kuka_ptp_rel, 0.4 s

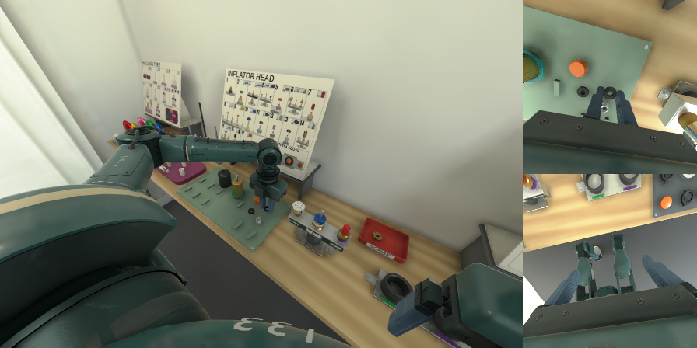R joints 99 33 -70 138 113 -101 108, 244 -99 215, 0 0 -100, 0 -100 0, 110. L joints 79 61 -89 108 83 -84 47, 430 285 40, 0 0 -100, 0 -100 0, 23. Torso joints 304. Base. Camera 98 53 480, 63 49 -60, 61 -79 0

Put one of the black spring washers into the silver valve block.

L: PTP_REL {A1 6.22, A2 -4.20, A3 4.99, A4 1.60, A5 6.09, A6 -9.19, A7 5.39}
L: GRIP(0.0)
